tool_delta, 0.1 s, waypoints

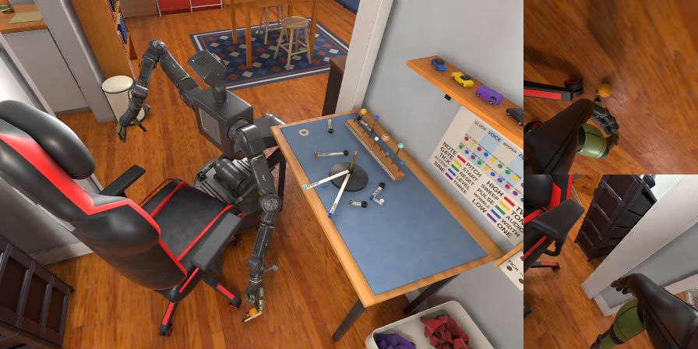R -661 937 1131, 0 100 0, -74 0 -67, 96, tips 15 -12 123, 21 106 124, 4 106 125, -13 107 122, -28 104 102. L -14 1422 434, 19 38 -90, 31 -90 -31, 3, tips 16 -41 123, 25 -59 125, 6 -58 124, -10 -43 56, -22 -42 51. Base. Camera 1604, 0 74 67, 100 1 0

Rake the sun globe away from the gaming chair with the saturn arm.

R500500499500500500500t500500500 L490496495501495506497t500480491i497511496m499510495r500501500l501501501 B500500500
